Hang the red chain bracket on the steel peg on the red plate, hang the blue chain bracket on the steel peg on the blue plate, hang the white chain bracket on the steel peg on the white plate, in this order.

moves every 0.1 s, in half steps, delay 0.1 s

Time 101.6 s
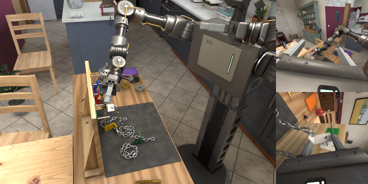C537 R466648420483541410510410457060e480581533 L554559422413507550549533581110e635586338

R497498499
hold
hold
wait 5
R493500499497510503500
R485500496495520509500
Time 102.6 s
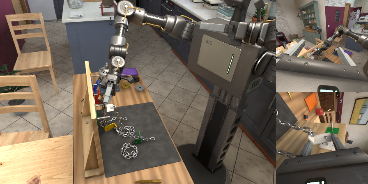C537 R465648420483541410510410457060e480581533 L554559422413507550549533581110e635586338

R480500496496526511500e498514486
R480498494497526512500e497516488
R480498494497526512500e498516481
R480498496496524511500
R488498497499516507500
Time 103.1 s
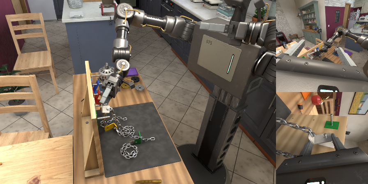C537 R461648419463536414510410458060e480584530 L554559422413507550549533581110e635586338

R495500498499506503514
hold
R501500502500500500500
hold
hold
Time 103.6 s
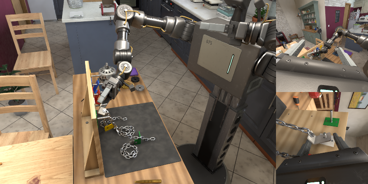C537 R459648418456534417510410458074e480585528 L554559422413507550549533581110e635586338

hold
hold
hold
hold
R521490526
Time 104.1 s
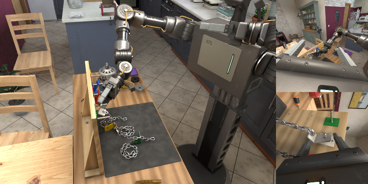C537 R459648418456534417510410458074e480584528 L554559422413507550549533581110e635586338

R543480551
R572478561e506466541
R594484556e512456512
R611492541e520442471
R611496531502500499500e522444452
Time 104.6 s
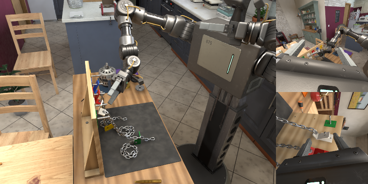C537 R471644429456534417510410458074e481579534 L554559422414507550549533581110e635586338

R574500517e517462459
R532500507e507484481
R504502505e502496495
Re500498500
hold
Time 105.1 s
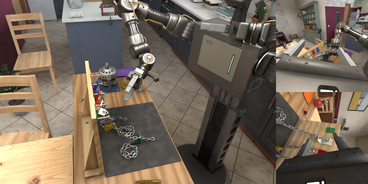C537 R487644433456535417509410457074e484571527 L555559421413507550549533581110e635586338

hold
hold
R501500497
R496500495
R493500494
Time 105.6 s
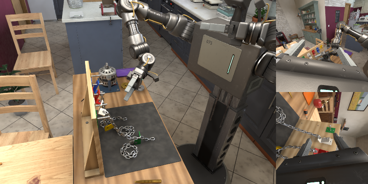C537 R487644433456535417509410457074e484571527 L555559422413507550549533581110e635586338

hold
hold
hold
hold
R500500500
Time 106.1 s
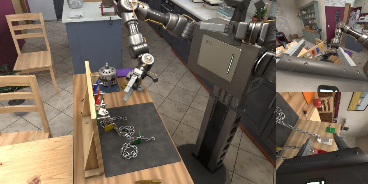C537 R486644432456535417509410458074e484571527 L554559422413507550549533581110e635586338

hold
hold
hold
hold
hold
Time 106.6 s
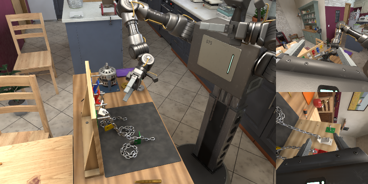C537 R486644432456535417509410458074e484571527 L554559422413507550549533581110e635586338

hold
hold
hold
hold
hold
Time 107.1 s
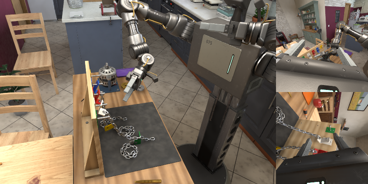C537 R486644432456535417509410457074e484571527 L554559422413507550549533581110e635586338

done
